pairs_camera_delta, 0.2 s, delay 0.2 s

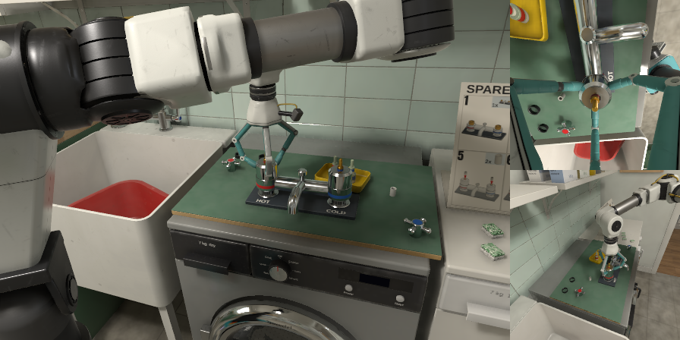R 31 14 924, 6 88 48, -83 31 -46, 46, tips 0 -28 169, 25 16 170, -26 15 170. Base. Camera 1383, -6 -88 -48

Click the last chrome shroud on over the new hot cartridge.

position x=+0 y=-4 z=-1 rotation rx=+0.1 ry=+0.1 rz=-0.2 grip=-15 thumb thumb_x=+0 thumb_y=+6 thumb_z=-2 index index_x=-8 index_y=-4 index_z=-3 middle middle_x=+8 middle_y=-4 middle_z=-3 | base forward=+0 left=+0 turn_left=+0.0
